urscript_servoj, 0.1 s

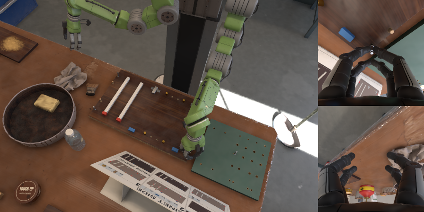R joints 78 -34 81 69 54 -123 -79, 216 -595 95, 24 -24 -94, 68 73 -1, 72, tips 18 -44 146, 18 44 146, -18 44 146, -18 -44 146. L joints -5 7 66 29 33 -116 -10, 607 172 49, 12 8 -99, -60 80 -1, 2, tips 18 10 147, 18 -8 146, -18 -5 146, -18 7 146. Torso joints 651. Base. Camera 983 112 1064, -48 -12 -87, -30 95 3
servoj([1.3565, -0.5878, 1.4165, 1.1962, 0.9349, -2.1443, -1.3776]) # right
rq_move(110) # right
set_thumb([0.018, -0.044, 0.146]) # right
set_index([0.018, 0.044, 0.146]) # right
set_middle([-0.018, 0.044, 0.146]) # right
set_ring([-0.018, -0.044, 0.146]) # right
servoj([-0.0931, 0.1168, 1.1488, 0.4997, 0.5775, -2.0204, -0.1701]) # left
rq_move(251) # left
set_thumb([0.018, 0.010, 0.147]) # left
set_index([0.018, -0.008, 0.146]) # left
set_middle([-0.018, -0.005, 0.146]) # left
set_ring([-0.018, 0.007, 0.146]) # left
set_torso([0.651])
set_base([0.000, 0.000, 0.0000])

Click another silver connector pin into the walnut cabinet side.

servoj([1.3561, -0.5876, 1.4174, 1.1957, 0.9354, -2.1453, -1.3766]) # right
rq_move(108) # right
servoj([-0.0940, 0.1151, 1.1484, 0.5002, 0.5755, -2.0191, -0.1702]) # left
rq_move(255) # left
set_thumb([0.018, 0.010, 0.146]) # left
set_index([0.018, -0.006, 0.146]) # left
set_middle([-0.018, -0.004, 0.146]) # left
set_ring([-0.018, 0.006, 0.145]) # left
set_base([0.000, 0.000, 0.0003])
